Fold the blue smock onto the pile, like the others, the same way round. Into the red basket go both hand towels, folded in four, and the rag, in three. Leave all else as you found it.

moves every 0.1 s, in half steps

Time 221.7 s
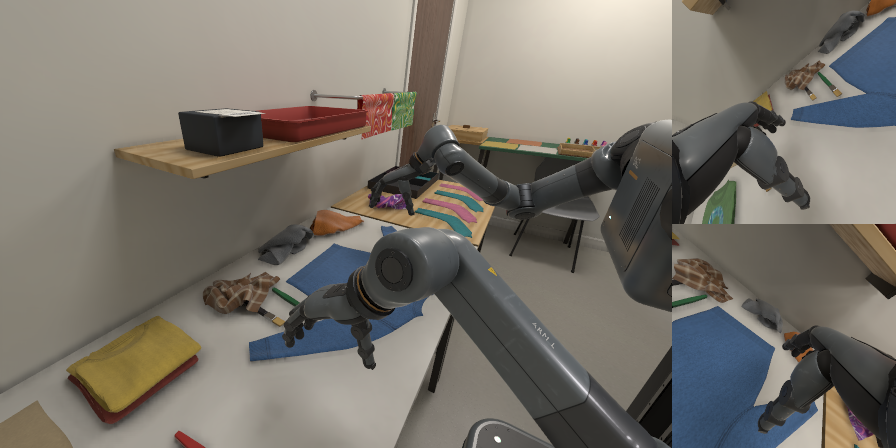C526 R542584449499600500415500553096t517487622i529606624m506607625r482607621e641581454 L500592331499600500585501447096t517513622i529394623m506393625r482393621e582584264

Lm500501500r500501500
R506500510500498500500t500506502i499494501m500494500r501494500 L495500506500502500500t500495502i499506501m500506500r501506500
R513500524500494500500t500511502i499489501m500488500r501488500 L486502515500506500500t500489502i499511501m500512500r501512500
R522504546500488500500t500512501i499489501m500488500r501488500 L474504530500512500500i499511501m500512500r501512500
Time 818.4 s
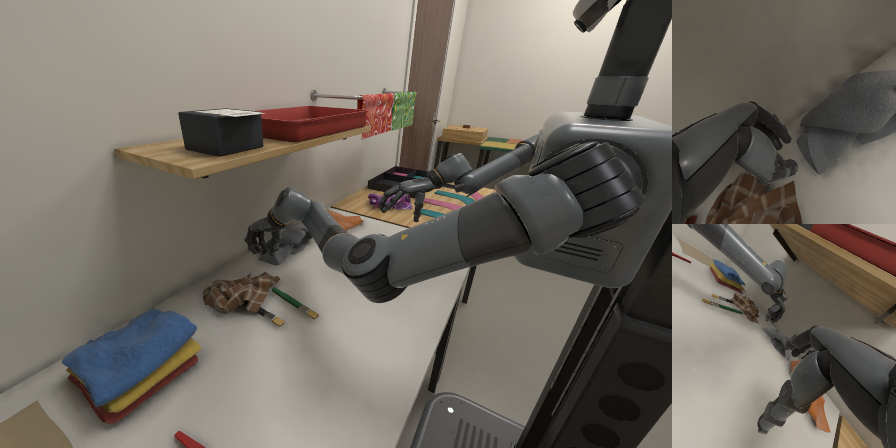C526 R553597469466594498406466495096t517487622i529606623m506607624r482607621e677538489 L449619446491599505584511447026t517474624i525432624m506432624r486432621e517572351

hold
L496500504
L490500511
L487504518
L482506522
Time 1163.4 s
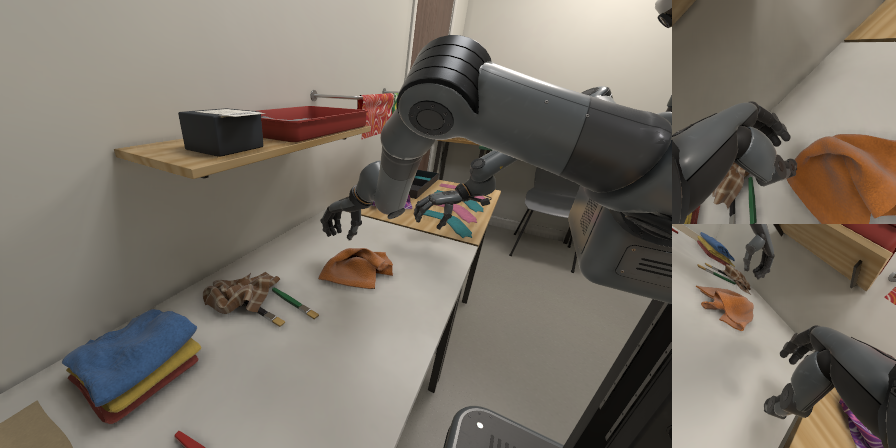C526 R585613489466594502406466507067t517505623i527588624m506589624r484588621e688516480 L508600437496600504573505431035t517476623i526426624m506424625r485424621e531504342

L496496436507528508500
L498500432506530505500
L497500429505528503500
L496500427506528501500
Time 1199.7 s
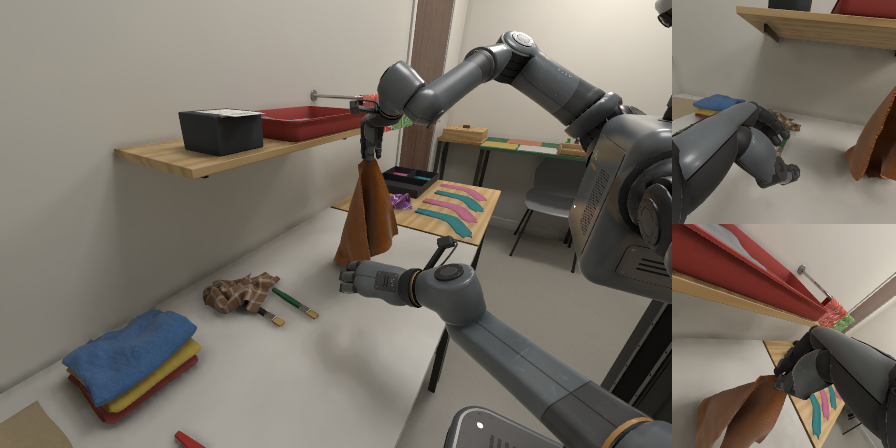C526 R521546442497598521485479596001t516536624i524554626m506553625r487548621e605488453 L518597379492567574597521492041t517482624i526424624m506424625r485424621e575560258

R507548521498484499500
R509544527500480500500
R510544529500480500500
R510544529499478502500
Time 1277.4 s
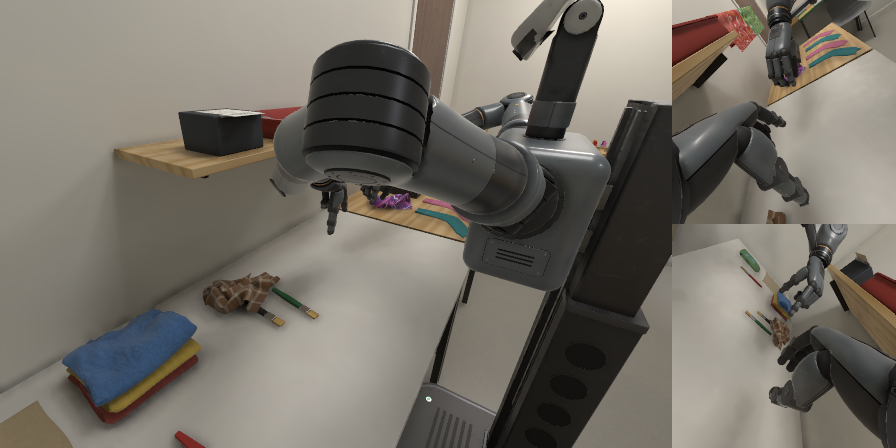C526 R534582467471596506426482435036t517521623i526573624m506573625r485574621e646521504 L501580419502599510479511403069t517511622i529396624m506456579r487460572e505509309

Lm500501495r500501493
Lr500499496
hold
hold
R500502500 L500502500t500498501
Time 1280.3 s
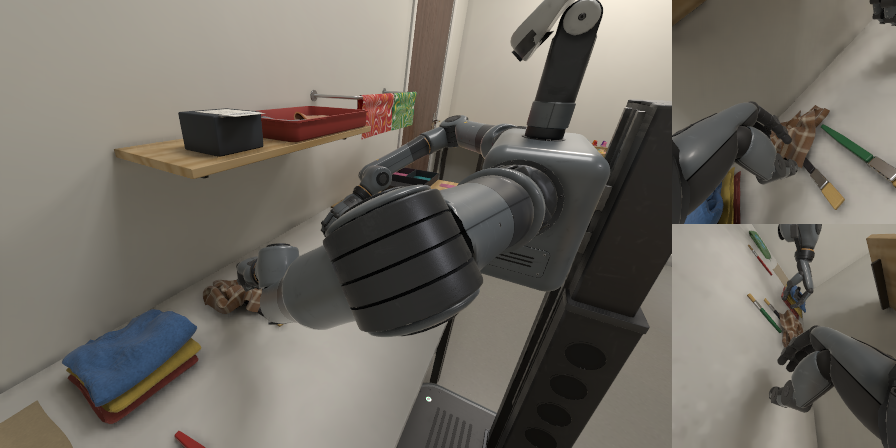C526 R503611454469595508432484428036t517521623i526573624m506573625r485574621e603539512 L456616390485597521559526424013t517475624i525433625m506456575r487460567e511531293

hold
hold
L500506500500496500500
L498512499498490499500
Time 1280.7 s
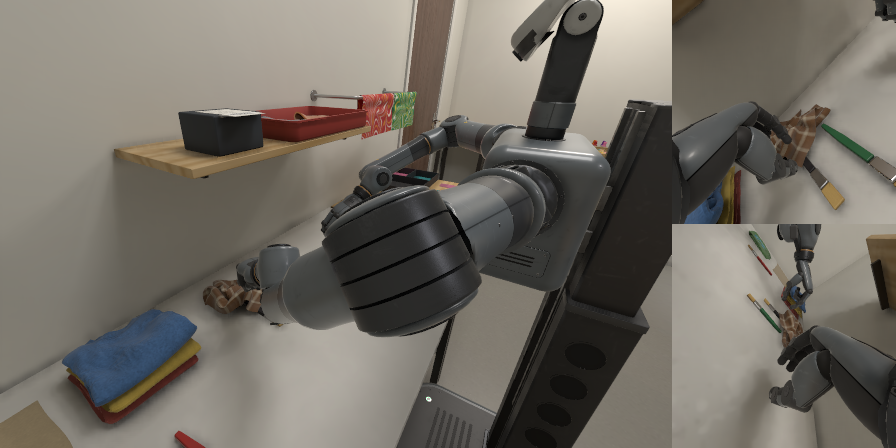C526 R503611454469595508432484428036t517521623i526573624m506573625r485574621e603539512 L456616390484597520561525425013t517475624i525433625m506456575r487460567e511531293

L498520499498486499500
L495524502498484499500
L495528502498486499500
L493528505498490499500
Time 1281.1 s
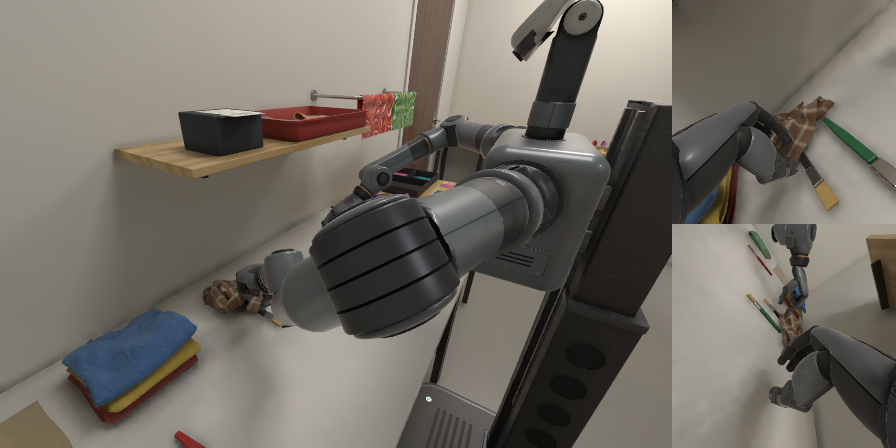C526 R503611454469595508432484428036t517521623i526573624m506573625r485574621e603539512 L455622390483597517569524431013t517475624i525433625m506456575r487460567e508533295

L491528505
L491526505
L493520505
L494516504
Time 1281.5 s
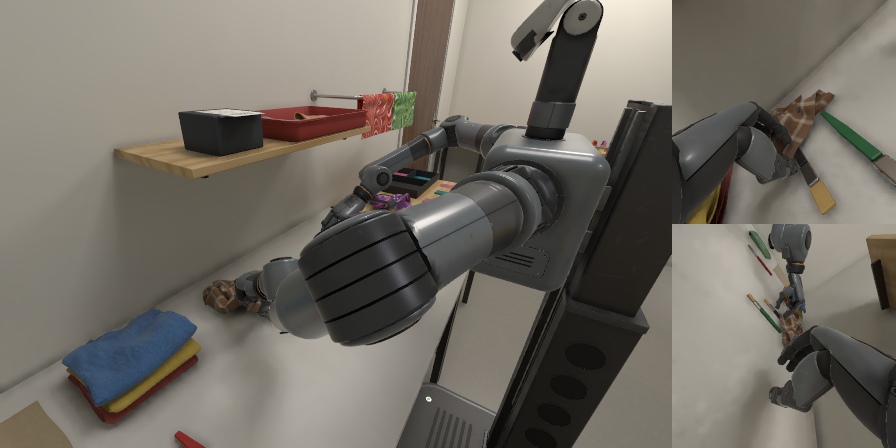C526 R503611454469595508432484428036t517521623i526573624m506573625r485574621e603539512 L453627392483597517570524432013t517475624i525433625m506456575r487460567e506537297

hold
L500502500
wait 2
L500502500
L497504501
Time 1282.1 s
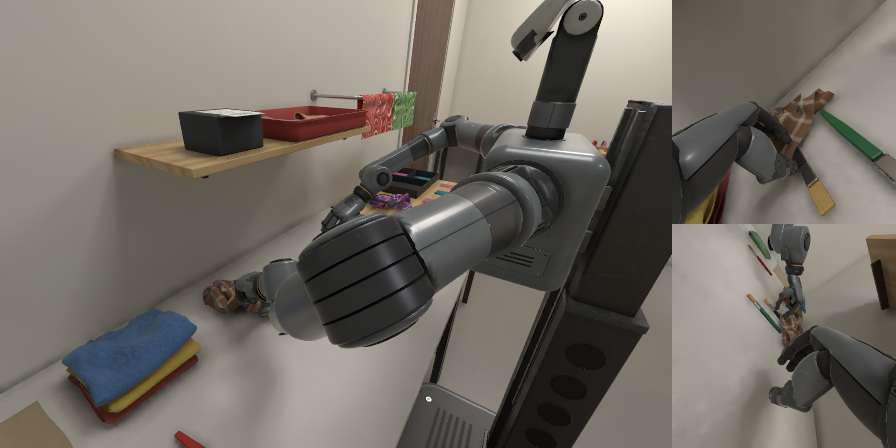C526 R503611454469595508432484428036t517521623i526573624m506573625r485574621e603539512 L453628392483597517569524432013t517474624i525433625m506456575r487460567e505539298

L496506503
L496506503
L497504501
hold
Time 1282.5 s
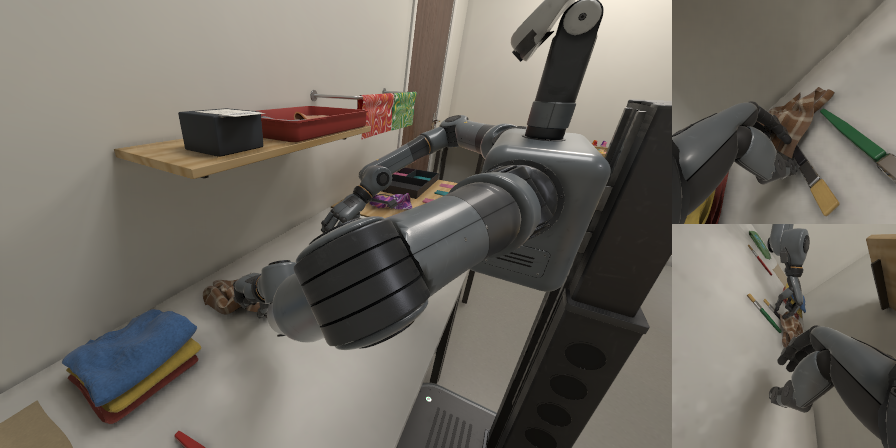C526 R503611454469595508432484428036t517521623i526573624m506573625r485574621e603539512 L452629392483597517570524432013t517474624i525433625m506456575r487460567e505540298

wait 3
L500502500
hold
L500502500
hold
hold
L500502500
hold
hold
L503502499503502504500t500494500i499506500
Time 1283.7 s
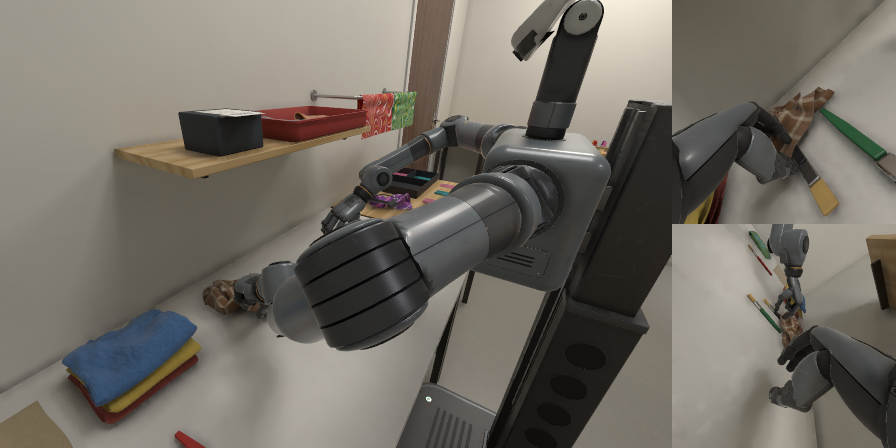C526 R503611454469595508432484428036t517521623i526573624m506573625r485574621e603539512 L452629392483597517569524432013t517474624i525433625m506456575r487460567e505540298

L504502497504506504500
L504502496506506505500t500498499i500502499
L504502496506506505500t501491498i499510497m500500499r500500499
L504502497506506505500t502484496i499516495m500500497r500500497
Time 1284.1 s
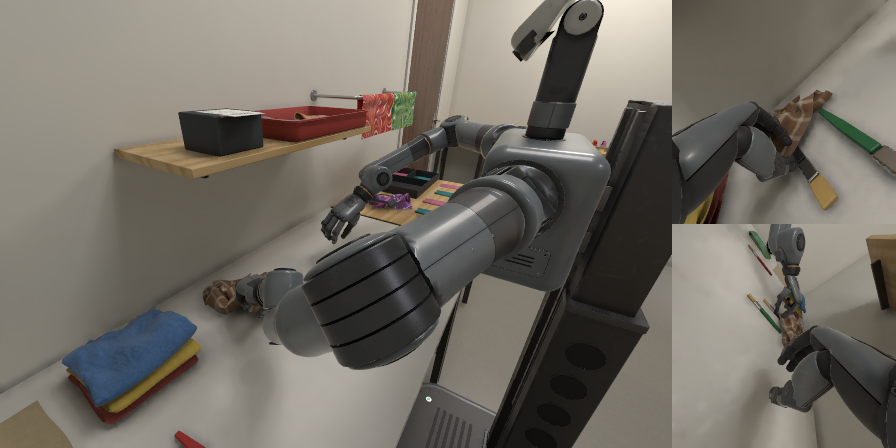C526 R503611454469595508432484428036t517521623i526573624m506573625r485574621e603539512 L453629392480596521566529430005t517469623i525438624m506456575r487460567e507542296

L504502497504506504500t502478493i498522492
L504502497t502480492i498519491m500500497r500500497
Lt502488495i499511495m500500497r500500497
Lt502495499i500505498m500500497r500500497
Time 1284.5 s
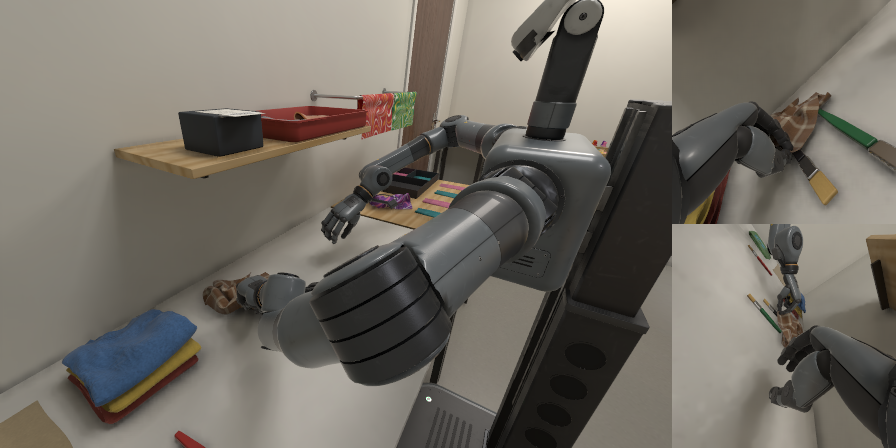C526 R503611454469595508432484428036t517521623i526573624m506573625r485574621e603539512 L453629391478595524563532429000t516457620i524448622m506456571r487459563e508544294

Lt502499500i500502500m500500497r500500497
Lt501502501i500500501m500500497r500500497
Lt501503501i500499501m500500497
Lt502498499i500503499r500499499
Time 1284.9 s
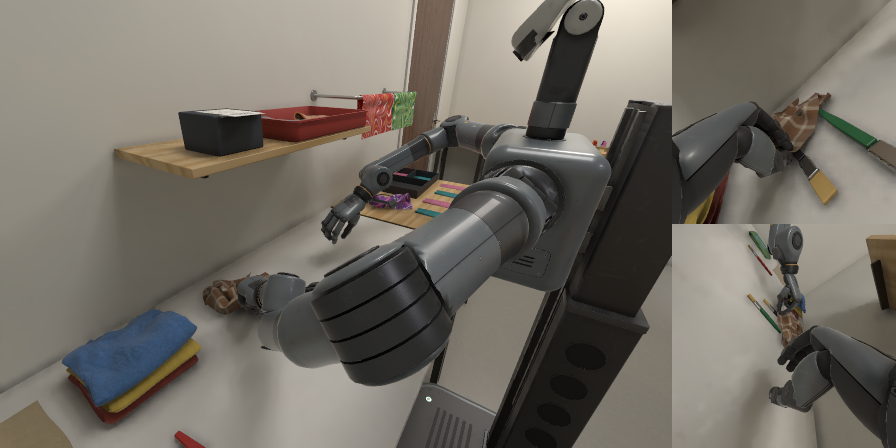C526 R503611454469595508432484428036t517521623i526573624m506573625r485574621e603539512 L453629391478595524563532429000t516460622i524447623m506456567r487459559e508544294

Lt503484494i499515493
Lt505471485i498527483
Lt506468482i498530480m500499499r500499499
Lt507470482m500499498r500499498
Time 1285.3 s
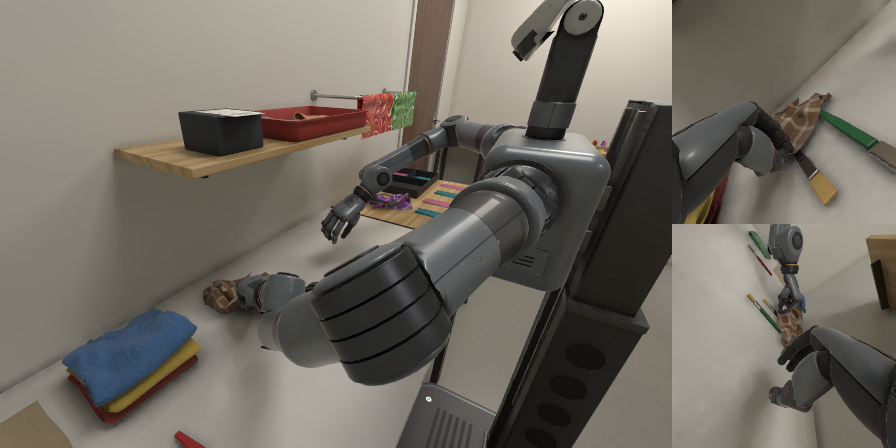C526 R503611454469595508432484428036t517521623i526573624m506573625r485574621e603539512 L453629391478595524563532429000t513454619i524451621m506456566r487458558e508544294

Lt508472483i498528480
Lt509472484
Li498527481m500500499
Lt508481489i499513491
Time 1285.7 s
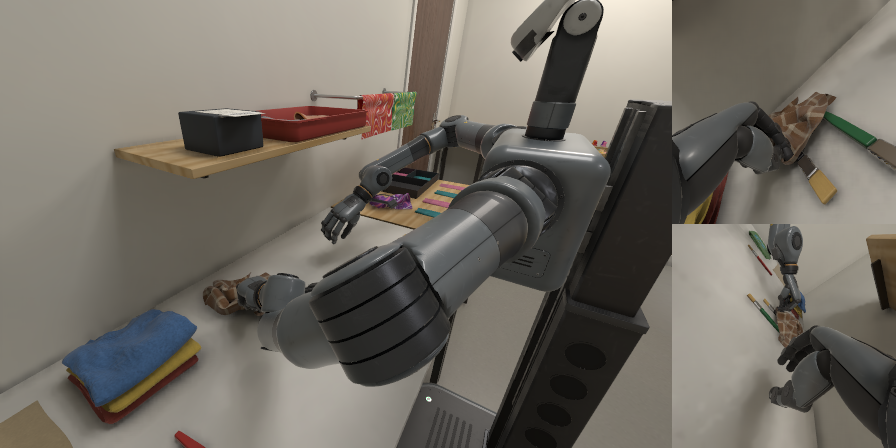C526 R503611454469595508432484428036t517521623i526573624m506573625r485574621e603539512 L453629391479595524563532429000t513446616i523464614m506454564r486458557e508544294

Li499512492
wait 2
Lt508483490r500499499
hold
L500496500502500501500
L500492500
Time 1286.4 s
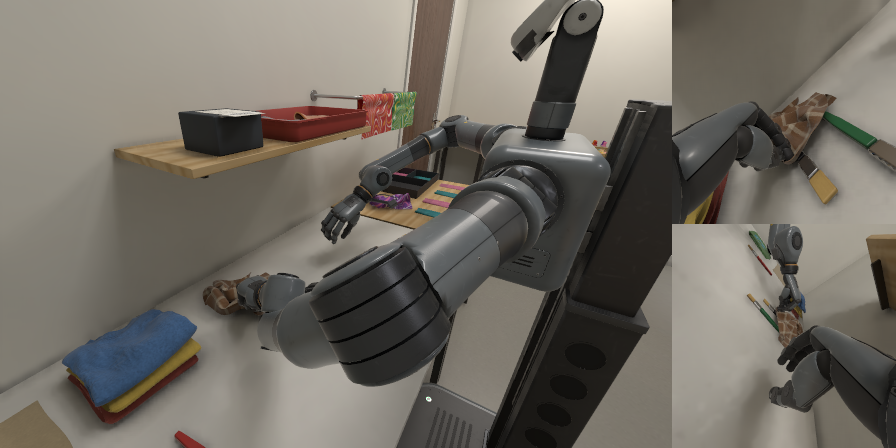C526 R503611454469595508432484428036t517521623i526573624m506573625r485574621e603539512 L453629391478595524563533430000t513444615i523464615m506454565r486457556e509544294

L500488500
L500482500502500501500
L498478499503500504500
L499478497503500504500
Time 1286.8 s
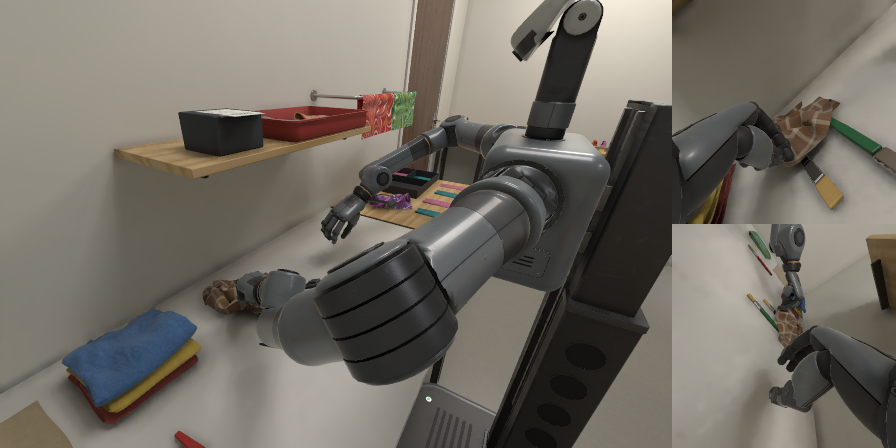C526 R503611454469595508432484428036t517521623i526573624m506573625r485574621e603539512 L453626391477594525563534430000t513444615i523464615m506454565r486457556e509542293

L500478500504500502500
L500478500504500502500
L498482499t504522508i502482510m500502510r501503511
L498490499t504520508i501485510
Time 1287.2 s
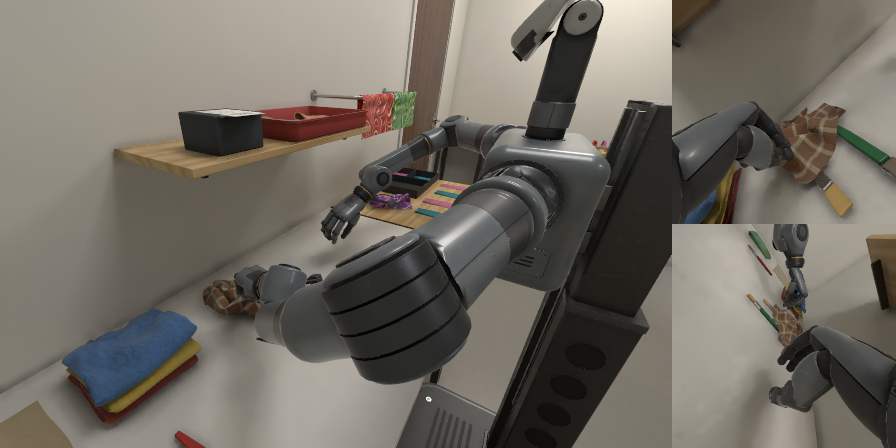C526 R503611454469595508432484428036t517521623i526573624m506573625r485574621e603539512 L453621391476593527562537431000t513446616i523462617m506455566r487458558e511540292

Lt504518507
Lt504515506i501490505
hold
L500498500500502500500t501518505i502479505
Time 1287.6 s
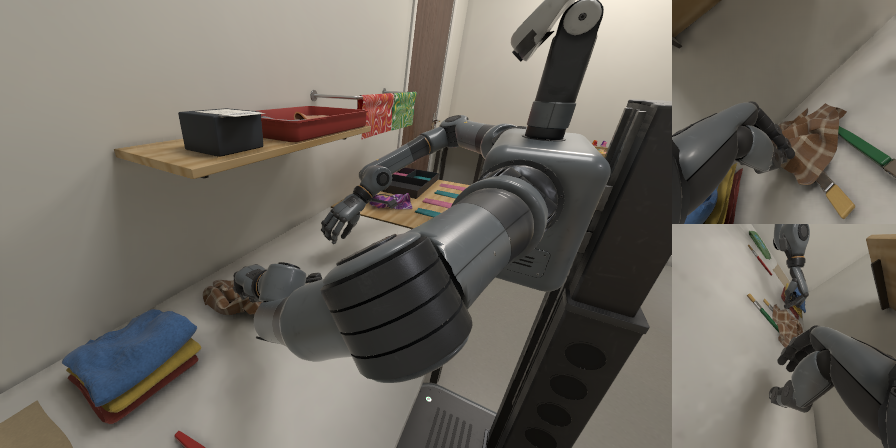C526 R503611454469595508432484428036t517521623i526573624m506573625r485574621e603539512 L453621391476593527562537431000t513451619i523459620m506456575r487460567e511540292

L504494497498508499500t499524504i502475505
L504490496498516499500t499527503i503470505
L505486494497520496500t503523501i502476501
L505488489496522496500t504520500i502479500
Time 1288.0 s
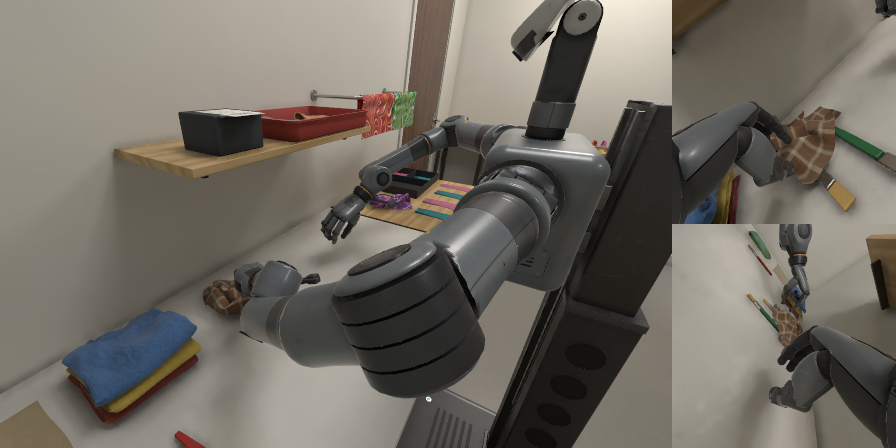C526 R503611454469595508432484428036t517521623i526573624m506573625r485574621e603539512 L454619390480594528555535424019t512478623i526429626m506456575r487460567e513542290

L505484489495526497500t503515500
L504480487495528497500t502509500i501492500
L505478489495530497500
L506480492495530497500
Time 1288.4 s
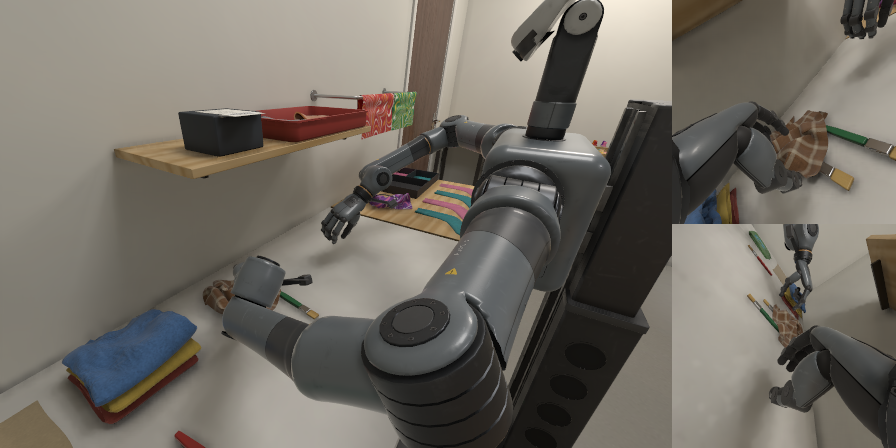C526 R503611454469595508432484428036t517521623i526573624m506573625r485574621e603539512 L455615388487595527539530413041t516493623i527415625m506456575r487460567e519552286

L505482494496524496500
L504486493497518496500
L502492496498512499500
hold
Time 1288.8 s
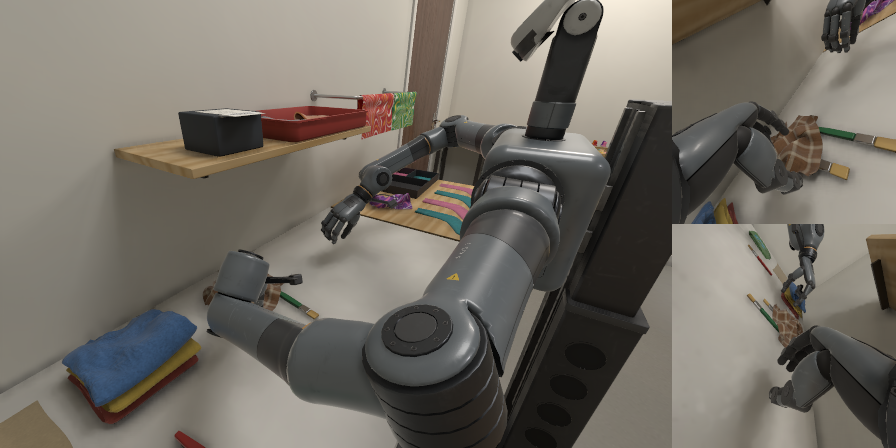C526 R503611454469595508432484428036t517521623i526573624m506573625r485574621e603539512 L456613386493596526526527407041t516493623i527415625m506456575r487460567e519553286

hold
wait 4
Lt500503501i500495500m500500508r500501502
Lt500510501i501488500m500491529r501502518
Lt501516499i502483498m500464545r499480545
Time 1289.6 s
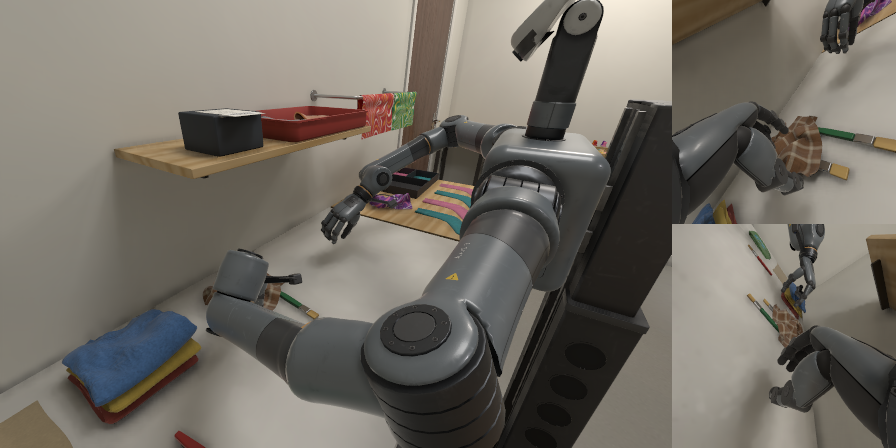C526 R503611454469595508432484428036t517521623i526573624m506573625r485574621e603539512 L456613386493596526526527407048t516497624i528409626m506456586r487462572e519553286

Lt501516498i502485498m500440539r496447551
Lm500446520r495434533
Lm500472503
Lm500489500r498481498
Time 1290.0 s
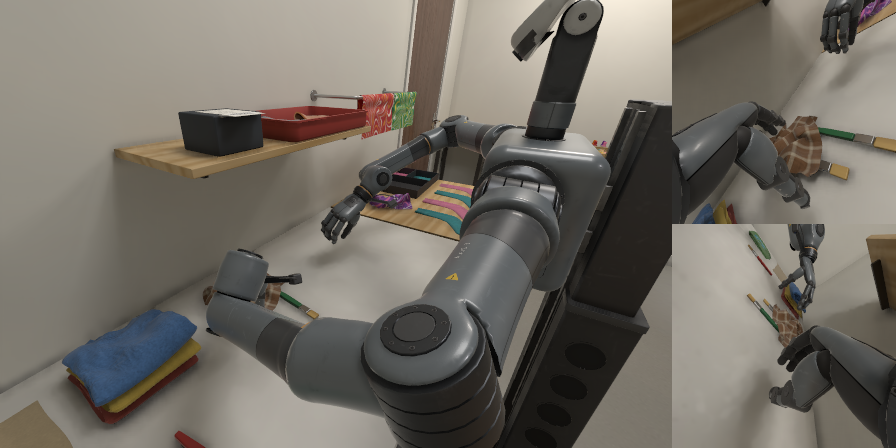C526 R503611454469595508432484428036t517521623i526573624m506573625r485574621e603539512 L456613386493596526526527407096t517513622i529394623m506397625r483400622e519553286

Lm500496500r499493499
Lt500496501i500504501m500505500r500503499
Lt500491502i499509501m500511500r501509500
L501502498500502500500t500489502i499511501m500512500r501511500
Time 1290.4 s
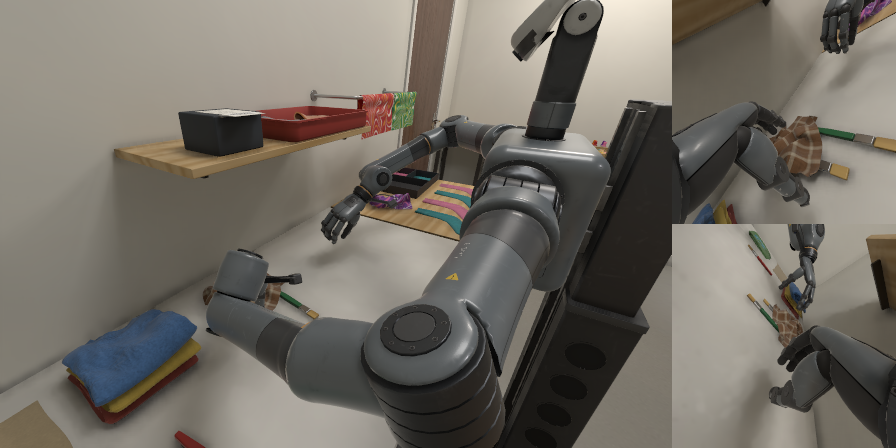C526 R503611454469595508432484428036t517521623i526573624m506573625r485574621e603539512 L456613386493596526526527407093t517509623i529399625m506400625r483400621e519553286

L501504498500504500500t500487501i499512500m500512500r501512500
L501504498500504500500t500489500i499511500m500512500r501512500
L503504499500506500500t500491500i499511500m500512500r501511500
L503504499t500490500i499512500m500512500r501512500
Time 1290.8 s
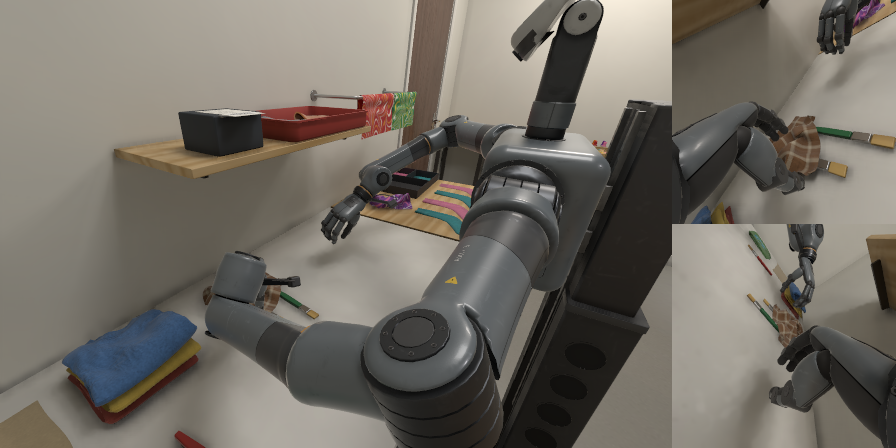C526 R503611454469595508432484428036t517521623i526573624m506573625r485574621e603539512 L457613386494596526523527407064t517495624i527414625m506415625r484415621e519554287

L500504500500504500500t500490500i499511500m500512500r501512500
L500506500500506500500t500491500i499511500m500512500r501512500
L503506499500506500500t500491500i500505500m500505500r500505500
L501506498500504500500t499491500i499506500m500504500r500504500
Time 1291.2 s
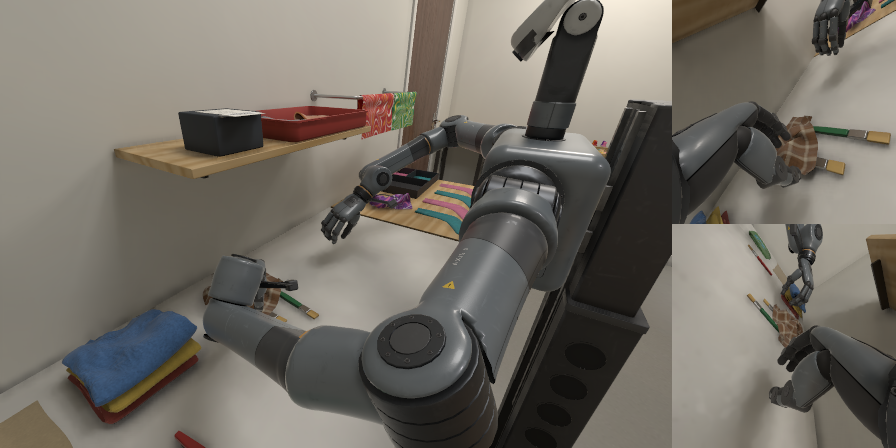C526 R503611454469595508432484428036t517521623i526573624m506573625r485574621e603539512 L457615386495596527519527406040t517484624i526427625m506428625r485428621e518556287

L501506498500504500500t500495499i500505499m500503499r500502500
L501506498500506500500t500500499i500502500m500502500
L500506500t500497500i500501500
L500506500500504500500t501486497i499507498m500503499
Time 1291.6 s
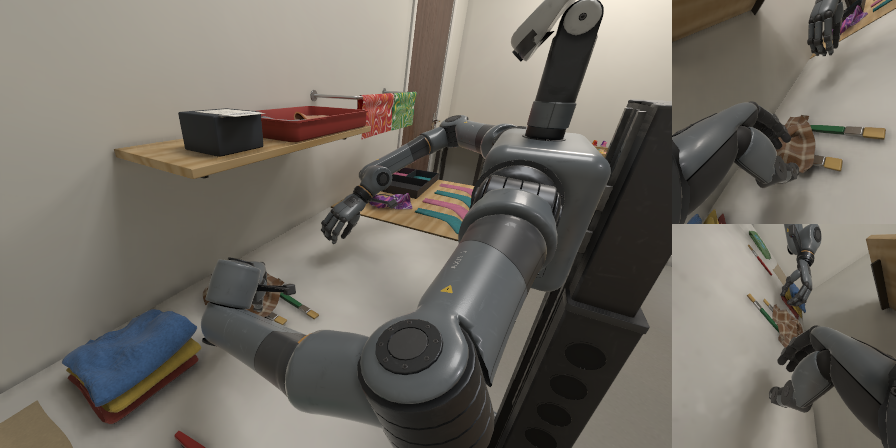C526 R503611454469595508432484428036t517521623i526573624m506573625r485574621e603539512 L457616386496596527516527405033t517479623i526430625m506430625r485430621e518558288

L500506500500506500500t500499500i500501500m500501500
L500508500t500501500m500499500
L502510501500502500500
L502512501m500499500
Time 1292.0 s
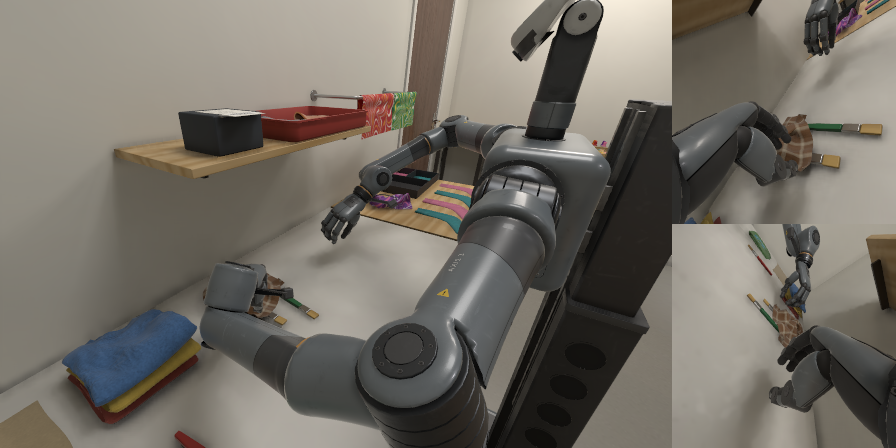C526 R503611454469595508432484428036t517521623i526573624m506573625r485574621e603539512 L457618386497596527514527405028t517476623i526431625m506430624r485430621e518560288

L500514500
L501514498
L501514498
L500514500
